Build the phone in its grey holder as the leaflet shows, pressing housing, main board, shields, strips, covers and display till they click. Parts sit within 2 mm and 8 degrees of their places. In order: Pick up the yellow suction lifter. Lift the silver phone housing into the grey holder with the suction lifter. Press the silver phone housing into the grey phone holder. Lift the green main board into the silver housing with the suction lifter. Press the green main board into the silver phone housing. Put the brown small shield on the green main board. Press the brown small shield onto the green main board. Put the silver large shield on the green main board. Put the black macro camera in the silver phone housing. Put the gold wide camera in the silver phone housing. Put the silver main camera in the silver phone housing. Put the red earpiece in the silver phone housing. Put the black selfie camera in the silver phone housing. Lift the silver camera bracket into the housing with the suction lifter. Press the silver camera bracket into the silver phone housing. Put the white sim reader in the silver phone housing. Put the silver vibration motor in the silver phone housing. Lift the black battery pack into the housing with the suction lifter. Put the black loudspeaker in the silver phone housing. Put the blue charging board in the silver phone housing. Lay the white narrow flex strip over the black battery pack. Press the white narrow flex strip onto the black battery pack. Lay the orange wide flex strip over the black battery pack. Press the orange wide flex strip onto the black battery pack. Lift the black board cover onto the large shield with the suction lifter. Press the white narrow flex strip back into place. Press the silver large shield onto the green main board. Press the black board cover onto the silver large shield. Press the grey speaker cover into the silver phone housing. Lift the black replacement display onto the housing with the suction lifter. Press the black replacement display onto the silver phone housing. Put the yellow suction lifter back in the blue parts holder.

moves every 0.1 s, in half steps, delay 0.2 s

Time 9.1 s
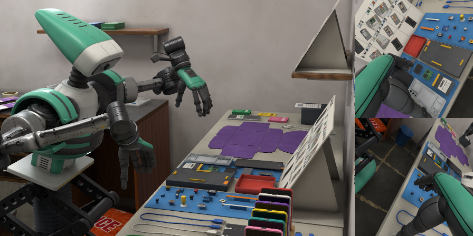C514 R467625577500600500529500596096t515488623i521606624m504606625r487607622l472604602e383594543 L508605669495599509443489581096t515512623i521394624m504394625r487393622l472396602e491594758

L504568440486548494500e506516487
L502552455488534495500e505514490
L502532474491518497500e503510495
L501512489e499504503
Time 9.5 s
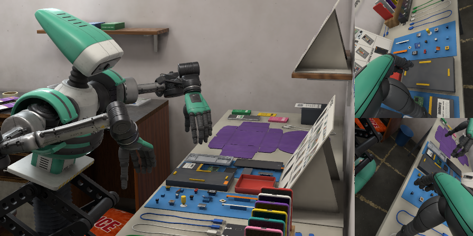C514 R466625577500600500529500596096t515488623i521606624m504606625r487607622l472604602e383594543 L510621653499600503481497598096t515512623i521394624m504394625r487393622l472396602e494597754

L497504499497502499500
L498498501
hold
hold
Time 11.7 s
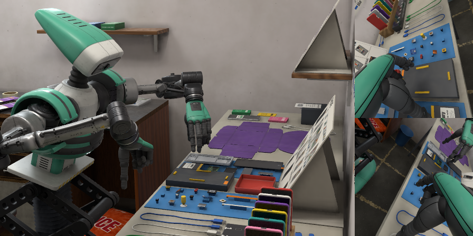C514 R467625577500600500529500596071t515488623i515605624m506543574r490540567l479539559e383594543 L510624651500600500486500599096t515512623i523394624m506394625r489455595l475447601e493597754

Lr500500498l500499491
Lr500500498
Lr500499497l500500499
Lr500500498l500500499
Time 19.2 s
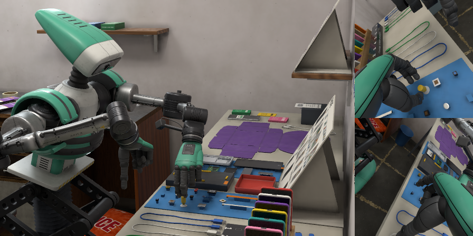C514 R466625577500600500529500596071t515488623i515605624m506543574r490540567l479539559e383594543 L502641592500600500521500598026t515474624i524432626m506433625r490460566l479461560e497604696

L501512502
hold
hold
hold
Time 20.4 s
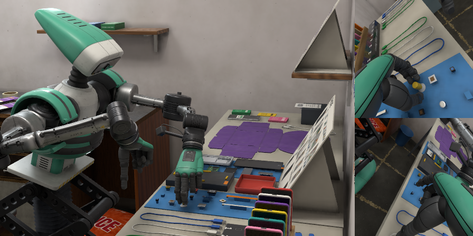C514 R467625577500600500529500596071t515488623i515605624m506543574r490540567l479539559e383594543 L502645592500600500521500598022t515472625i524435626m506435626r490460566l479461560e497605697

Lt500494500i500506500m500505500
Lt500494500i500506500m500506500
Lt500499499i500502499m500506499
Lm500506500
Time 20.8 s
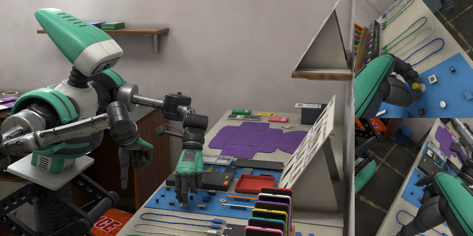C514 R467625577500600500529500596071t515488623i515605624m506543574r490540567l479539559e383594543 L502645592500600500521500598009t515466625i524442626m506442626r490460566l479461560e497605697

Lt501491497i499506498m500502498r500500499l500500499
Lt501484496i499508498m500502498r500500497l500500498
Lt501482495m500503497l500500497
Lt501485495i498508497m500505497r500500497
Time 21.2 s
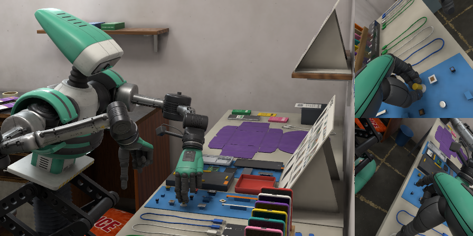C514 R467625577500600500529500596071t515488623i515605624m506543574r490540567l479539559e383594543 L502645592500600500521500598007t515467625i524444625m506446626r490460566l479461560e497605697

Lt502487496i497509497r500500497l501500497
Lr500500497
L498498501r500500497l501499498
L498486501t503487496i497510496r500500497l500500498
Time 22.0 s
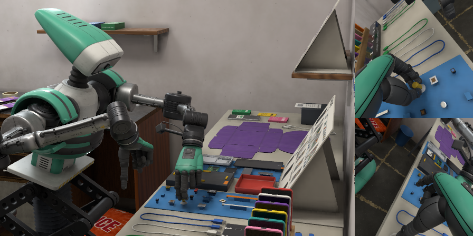C514 R467625577500600500529500596071t515488623i515605624m506543574r490540567l479539559e383594543 L502641592500600500521500598004t515463625i524443626m506445625r490460559l479461554e497602697

L510460539500490500500r500499499l500499499
L518474568501484502500t503486495
L523490591501480502500r499499499l500499499e522492596
L527498603500476500500t503484495i498511496m499506497r499499499l500499499
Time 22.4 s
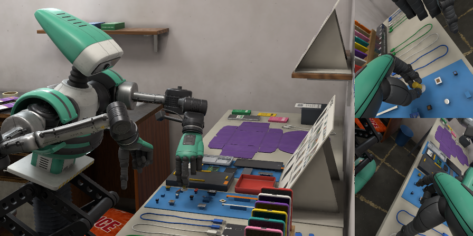C514 R466625576500600500529500596071t515488623i515605624m506543574r490540567l479539559e383594543 L503633596500600500517500599004t515463625i524443626m506445625r490459557l479460552e498600701

L527500605503476501500t503483494i497512495m499507496
L527500605503476501500t503482493i497513495m500508496r500498499
L527500603503476501500t504482494m500507497
L527500603501476502500e484496600
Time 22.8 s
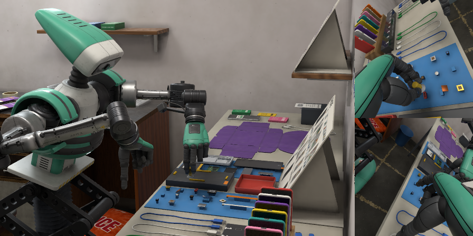C514 R467625577500600500529500596071t515488623i515605624m506543574r490540567l479539559e383594543 L509632620500600500498500600003t514463624i525443626m505445624r490458556l478459551e501599728

L527500605501476502500
L527500605503476501500
L527500603503476501500
L527500603502476499500
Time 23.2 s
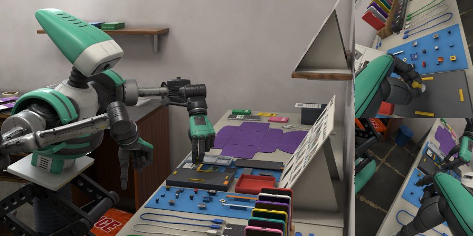C514 R467625577500600500529500596071t515488623i515605624m506543574r490540567l479539559e383594543 L514632642500600499480501598003t515462625i525443626m506445625r490457556l478459551e496599750

L527500605502476499500e450492585
L529500604501476502500e445490578
L529502602501476502500e441492571
L525510593502478499500
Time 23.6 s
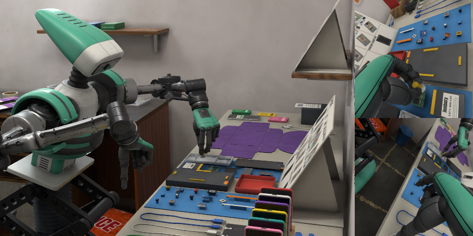C514 R467625577500600500529500596071t515488623i515605624m506543574r490540567l479539559e383594543 L519632662501600500464500593003t515462625i525443626m506445625r490457556l478459551e488599764

L519524580502482499500
L511538549501490502500
L505542517
L501530502502500499500
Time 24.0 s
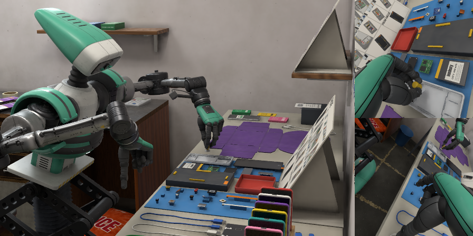C514 R466625577500600500529500596071t515488623i515605624m506543574r490540567l479539559e383594543 L524635683500600500449500586003t515462625i525443626m506445625r490457556l478459551e473598779

hold
hold
hold
hold
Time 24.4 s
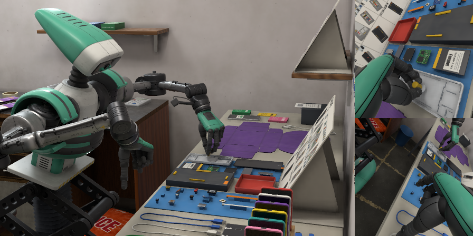C514 R467625577500600500529500596071t515488623i515605624m506543574r490540567l479539559e383594543 L524640684500600500448500586003t515462625i525443626m506445625r490457556l478459551e473599779

Li496514495
hold
hold
L500500500
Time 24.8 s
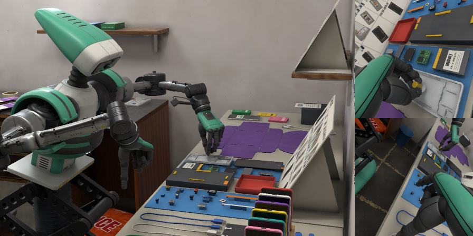C514 R467625577500600500529500596071t515488623i515605624m506543574r490540567l479539559e383594543 L524640684500600500448500586003t515462625i525443626m506445625r490457556l478459551e473599779

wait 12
Li496515494m500506498
hold
hold
hold
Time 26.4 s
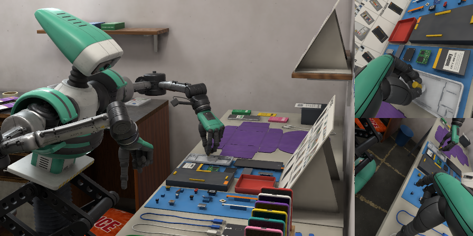C514 R467625577500600500529500596071t515488623i515605624m506543574r490540567l479539559e383594543 L524640684500600500448500586003t515463625i524443626m506446625r490457556l478459551e473599779

hold
hold
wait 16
L500506500497500499500
L501514497495500497500
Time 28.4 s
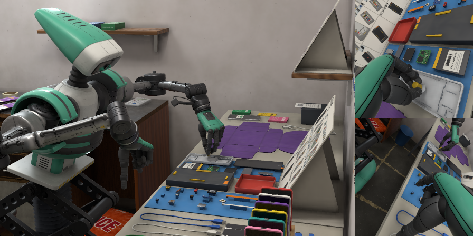C514 R467625577500600500529500596071t515488623i515605624m506543574r490540567l479539559e383594543 L524640684500600500448500586003t515463625i524443626m506446625r490457556l478459551e473599779

L502514499
L500510500
hold
hold
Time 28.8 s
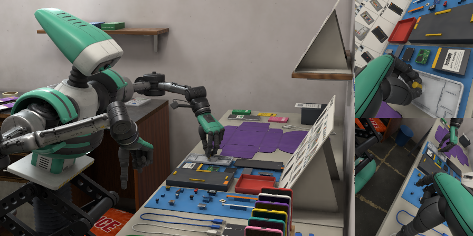C514 R467625577500600500529500596071t515488623i515605624m506543574r490540567l479539559e383594543 L525643684501600498449502586003t515463625i524443626m506446625r490457556l478459551e472600780

L500504500
hold
R501498502 L501502502
R505488509500506500500 L501494502
R512480519500512500500 L500482500
R522484537501522502500 L500464500
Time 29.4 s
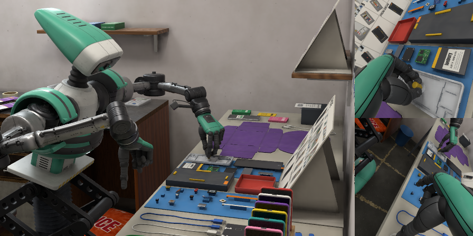C514 R467625577500600500529500596071t515488623i515605624m506543574r490540567l479539559e383594543 L525643684501600498449502586003t515463625i524443626m506446625r490457556l478459551e472600780

R532494553499530504500 L499452498
R535498558499532504500 L498448494
R537498557501534504500 L496450482
R537500557501534504500 L488466449e536492469
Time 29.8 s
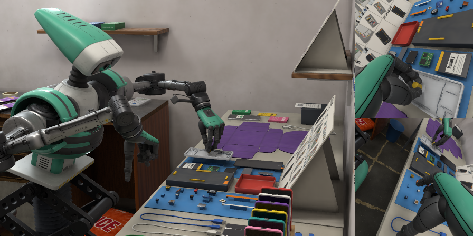C514 R471622584498600500543501590071t515488623i515605624m506543574r490540567l479539559e387595543 L525636684501600498448502586003t515463625i524443626m506446625r490457556l478459551e473598779

R536500560499534504500 L481484414e556496446
R535500558499534503500 L477496396e564502431
R537498557501534502500 L476498392e562502424
R535500558501534504500 L475500395e557500417
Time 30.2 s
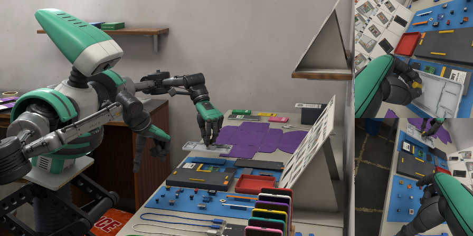C514 R479622597494600500565504576071t515488623i515605624m506543574r490540567l479539559e397600542 L522629673501600498448502586003t515463625i524443626m506446625r490457556l478459551e481597772

R535502558499534504500 L475500395e550500413
R531516551499532503500 L477508400e542502413
R526532542501526502500 L478520412e531506425
R514548525501514502500 L485534448
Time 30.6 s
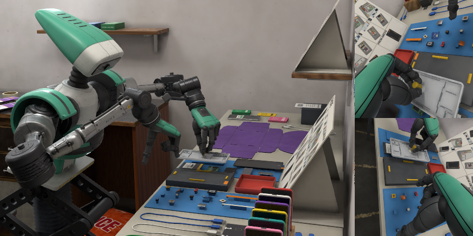C514 R487622610491600502582506558071t515488623i515605624m506543574r490540567l479539559e411602544 L518629650501600499448502586003t515463625i524443626m506446625r490457556l478459551e494597754

R505554509 L495542483
R499554503 L498530501
R498544501 L499510503
R498526501
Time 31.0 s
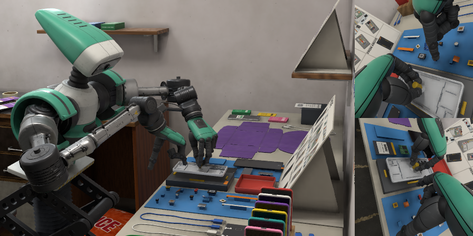C514 R490632615490599503588507547071t515488623i515605624m506543574r490540567l479539559e416606545 L515636638501600499448502586003t515463625i524443626m506446625r490457556l478459551e498600744

hold
R500500500
hold
hold
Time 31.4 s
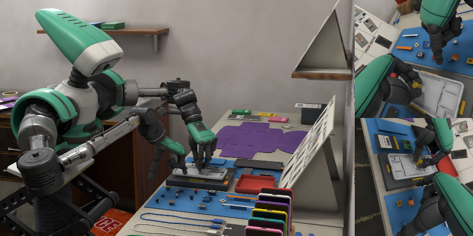C514 R490638616490600503588507547071t515488623i515605624m506543574r490540567l479539559e414608545 L515637638501600498448502586003t515463625i524443626m506446625r490457556l478459551e498600744

hold
Lt504483494i496516493m500505497
hold
hold
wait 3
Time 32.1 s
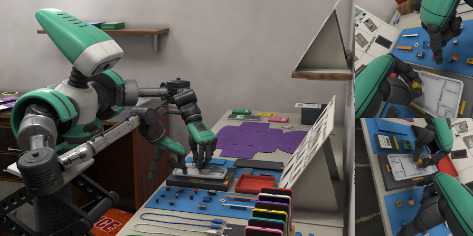C514 R490638616490600503588507547071t515488623i515605624m506543574r490540567l479539559e414608545 L515637638501600498448502586003t516463625i524443626m506446625r490457556l478459551e498600744

Lt503483494i497515494m500504498
hold
hold
hold
hold
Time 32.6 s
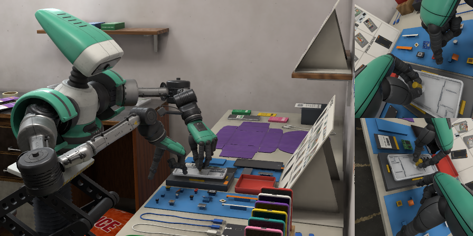C514 R490638616490600503588507547071t515488623i515605624m506543574r490540567l479539559e414608545 L515637638501600498448502586003t516463625i524443626m506446625r490457556l478459551e498600744

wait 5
Lt502483494
hold
hold
hold
hold
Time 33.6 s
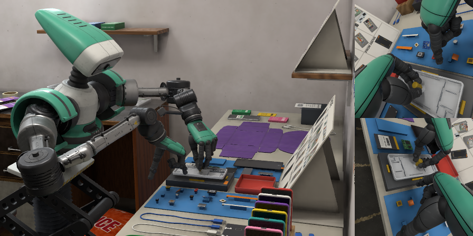C514 R490638616490600503588507547071t515488623i515605624m506543574r490540567l479539559e414608545 L515637638501600498448502586003t515463625i524443626m506446625r490457556l478459551e498600744

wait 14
R511508513 L500506500498502501500
R521518527 L501510502497504499500
R527524533500502500500e538510513 L503512503
R527522533 L501508502500502500500
R524514530
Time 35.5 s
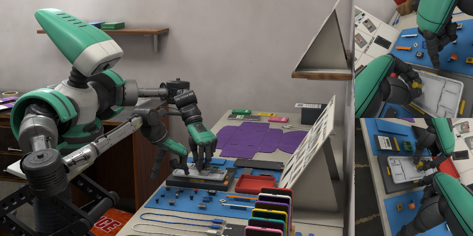C514 R492640618490599503588507548071t515488623i515605624m506543574r490540567l479539559e418609547 L515638638502600497450503586003t515463625i524443626m506446625r490457556l478459551e497601745

R521512525
R519508521 L500500500
R517508520
R511504513
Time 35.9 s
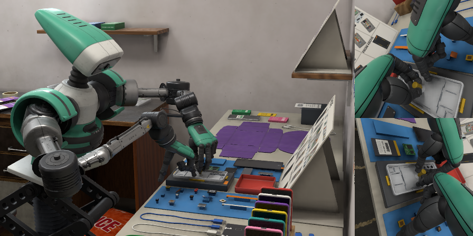C514 R498644625490599503588507547071t515488623i515605624m506543574r490540567l479539559e427612551 L516640638502600497450503587003t515463625i524443626m506446625r490457556l478459551e497602745

Ri501503499
Ri502506498
Ri502507498
Ri502508498
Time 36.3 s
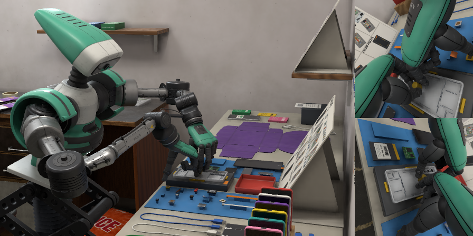C514 R500644627491600503588506546069t515488623i514600625m506543574r490540567l479539559e429612552 L516640638502600497450503587003t515463625i524443626m506446625r490457556l478459551e497602745

R501504502i503509497
Ri503510496 Lt501483494
R501504502i503511496
R501510502i503512495
R501514502i503513495
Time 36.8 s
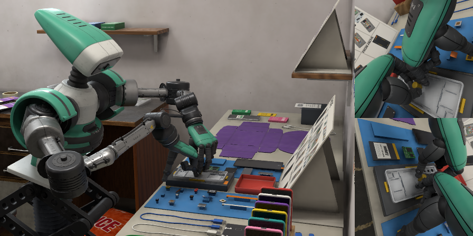C514 R500644627491600503588506546069t515488623i515600625m506543574r490540567l479539559e429612552 L516640638502600497450503587003t515463625i524443626m506446625r490457556l478459551e497602745

R501518504i503514494
R501520504i503515494
R501522504i503517493
R501526504
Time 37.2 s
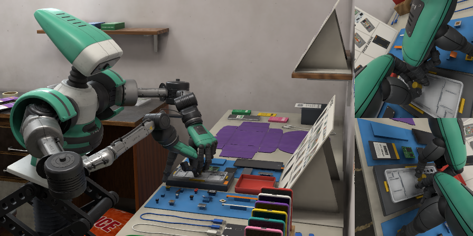C514 R500645627493600504588505546069t515488623i515600626m506543574r490540567l479539559e428613552 L515640638502600498450503587003t515463625i524443626m506446625r490457556l478459551e497602745

R501528504i503518492
R503530503i503519492
R504530505i503520491 Li497516493
R504530505i503521491
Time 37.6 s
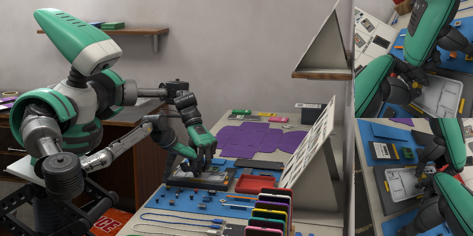C514 R500645627495600505589502546069t515488623i515601625m506543574r490540567l479539559e427613551 L515640638502600498450503587003t515463625i524443626m506446625r490457556l478459551e497602745

Ri503522490
hold
Ri503519491
L498498494506502506500t505484494
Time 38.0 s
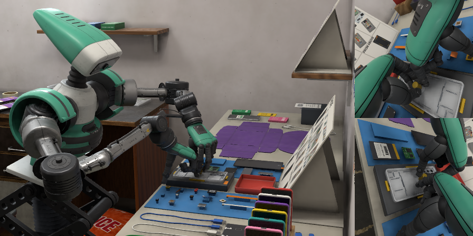C514 R500646627496600505588501547071t515488623i515605624m506543574r490540567l479539559e426613551 L516640638503600498450503586003t513462624i525445626m506444626r490457556l478459551e497602745

L499496492512502511500m500508496
Ri503516492 L499496492514500512500
L499496492516500510500t507484494
Ri503514493 L499496490516502510500
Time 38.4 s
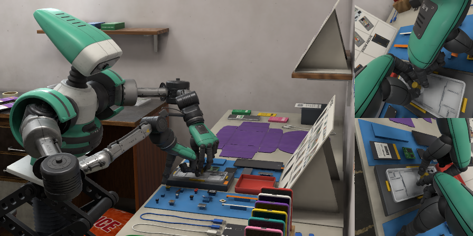C514 R500646627496600505588501547073t515488623i515608623m506543574r490540567l479539559e426613551 L516639638499600502450498587003t512462624i525446625m506443626r490457556l478459551e498601742

L498496492514502510500
Ri503513494 L498492494509502508500
Ri503510495 L499486498504502505500
Ri502508497 L501476504
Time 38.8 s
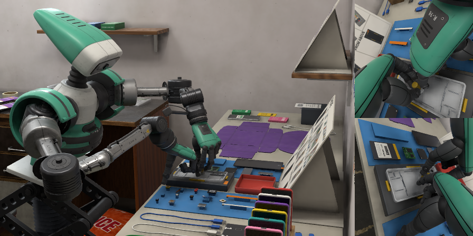C514 R500646627496600505588501547073t515488623i516608622m506543574r490540567l479539559e426614551 L517638637493599514451484585003t512463624i525446625m506443626r490457556l478459551e500598735

R505518503i502504499 L509470516498500501500t508484494
R503506501i501500500 L520478542493500498500
R499492498i500494502 L534492567488502495500e481502578
R487484485i499491504 L541500583485502492500e470508596
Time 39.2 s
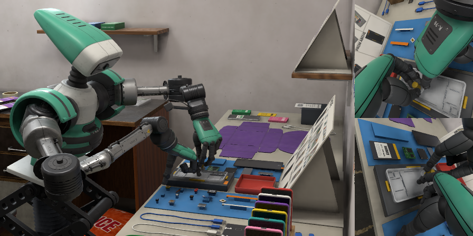C514 R500646628495600505588502547075t515488623i517613620m506543574r490540567l479539559e426614551 L517634638492599515451484586003t513463624i525446625m506443625r490457556l478459551e500597735

R476476476i499489504 L543502589482502491500e460512597
R475466474i499492503 L539508584483502493500
R488462475i499499501 L533518571487502494500
R515472462i499503500 L519534540t508483495i495513495
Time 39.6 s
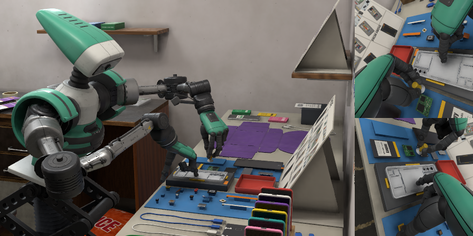C514 R498643625491600503588506547072t515488623i517606623m506543574r490540567l479539559e425612550 L525633655498600504452496587003t514463624i525446625m506444625r490457556l478459551e494598754

R536484449500502500500 L506540513497502499500
R537498450 L500526500500500500500
R526502464500502500500
R512502484i500502499 Lt504482494m500505498
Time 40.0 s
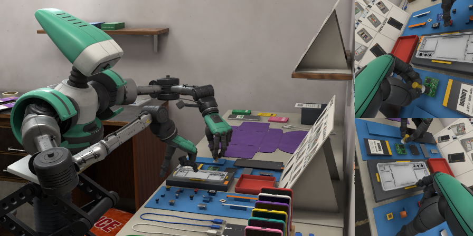C514 R500637617491600503588507546071t515488623i516604624m506543574r490540567l479539559e423609548 L530639664501600498453503588004t515463625i524444626m506445625r490457556l478459551e487602764

Lt501482494i497515494m500503499
hold
Lt499482493i497516493m501502499
L500502500
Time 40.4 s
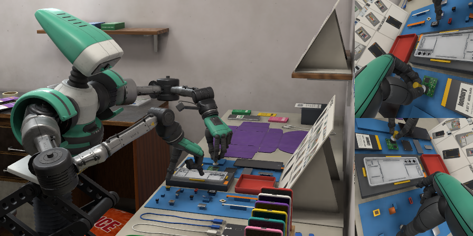C514 R503637612491600503589507546070t515488623i516602625m506543574r490540567l479539559e423609548 L529640664501600498453502588003t519464625i524443626m506448624r490457556l478459551e487602764

R500500500 L500504500496500501500
L502508499492500501500
L502510499492500501500t499482494i496515494m500502499
L502510499494500500500
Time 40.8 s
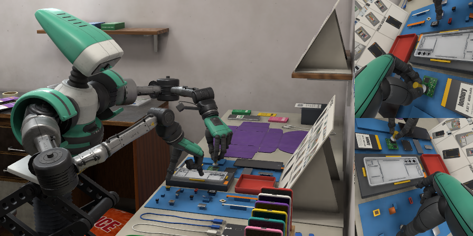C514 R503638612491600503589507545069t515488623i516601625m506543574r490540567l479539559e423609548 L530640664501600497453503588004t519464625i524444626m506447625r490457556l478459551e487602765

L500510500
L500508500t498482493i497515494
hold
L500504500
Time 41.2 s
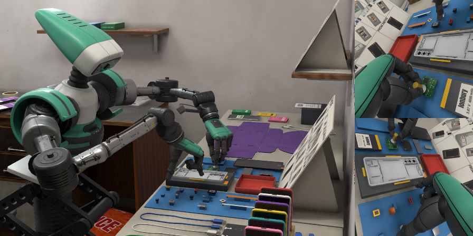C514 R504638612491600503589507545069t515488623i516601625m506543574r490540567l479539559e423609548 L530643664501600492453507588004t518464625i524443626m506447625r490457556l478459551e486604766

hold
hold
L498494501t497483494
L498482501
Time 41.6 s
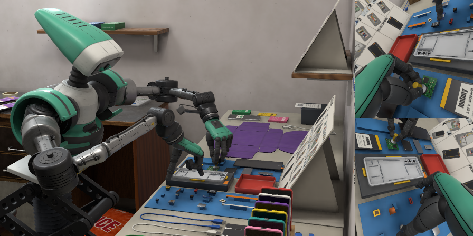C514 R503638612491600503589507545069t515488623i516601625m506543574r490540567l479539559e423609548 L530643664501600492453507588004t518464625i525444626m506446625r490457556l478459551e486604766

L500466500
L501454496
L498456475t504483494i496512495m499507497
L497464451e529484459
